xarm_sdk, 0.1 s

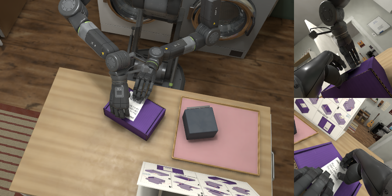R 602 12 901, 0 13 -99, 98 18 2, 21, tips 15 28 124, 21 64 125, 4 63 125, -13 67 122, -27 67 109. L 534 35 907, 86 -7 -50, -50 4 -87, 15, tips 15 -32 123, 21 -61 125, 4 -62 125, -12 -62 122, -28 -65 109. Base. Camera 1121 166 1988, -48 -7 -87, -23 97 5
right.set_servo_cartesian([602.1, 12.1, 901.4, 178.8, -7.5, 100.8])
right.set_gripper_position(185)
right.move_thumb(14.8, 27.8, 124.3)
right.move_index(21.2, 64.2, 125.1)
right.move_middle(3.8, 63.3, 125.3)
right.move_ring(-12.8, 66.6, 122.4)
right.move_little(-27.1, 67.2, 109.3)
left.set_servo_cartesian([534.2, 35.2, 907.1, -119.9, -0.1, -94.4])
left.set_gripper_position(133)
left.move_thumb(14.9, -31.6, 123.4)
left.move_index(21.0, -61.4, 124.8)
left.move_middle(3.8, -61.9, 125.0)
left.move_ring(-12.4, -62.3, 121.5)
left.move_little(-27.6, -64.5, 109.2)
base.move(0.0, 0.0, 0.0)

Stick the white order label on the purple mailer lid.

right.set_servo_cartesian([601.7, 11.6, 898.0, 179.1, -7.7, 100.8])
right.set_gripper_position(207)
right.move_thumb(14.6, 28.4, 124.2)
right.move_index(21.2, 64.5, 125.2)
right.move_middle(3.5, 69.7, 128.0)
right.move_ring(-12.5, 65.4, 122.2)
left.set_servo_cartesian([533.3, 35.1, 905.2, -120.0, -0.1, -94.5])
left.set_gripper_position(179)
left.move_thumb(15.6, -27.1, 124.2)
left.move_index(21.0, -61.9, 125.2)
left.move_middle(3.9, -62.0, 125.0)
left.move_ring(-12.3, -62.1, 121.4)
left.move_little(-27.3, -64.6, 109.2)
base.move(0.1, -0.1, 0.0)
